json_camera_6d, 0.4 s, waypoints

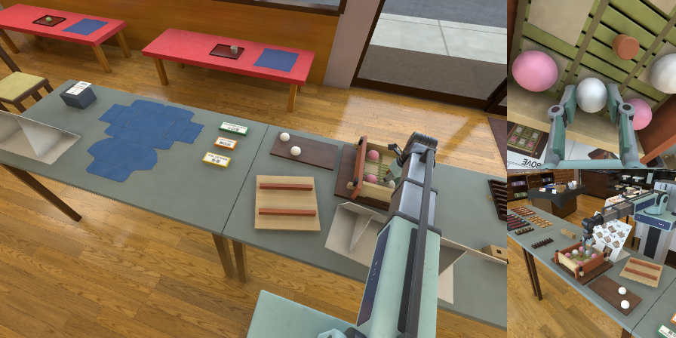R 543 60 976, 0 61 80, 98 -14 10, 40. Base. Camera 886, 0 -61 -79
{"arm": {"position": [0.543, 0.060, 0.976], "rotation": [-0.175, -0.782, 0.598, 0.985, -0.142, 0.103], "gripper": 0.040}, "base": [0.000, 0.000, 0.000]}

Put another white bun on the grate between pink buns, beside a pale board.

{"arm": {"position": [0.543, 0.060, 0.976], "rotation": [-0.175, -0.782, 0.598, 0.985, -0.142, 0.103], "gripper": 0.052}, "base": [0.000, 0.000, 0.000]}
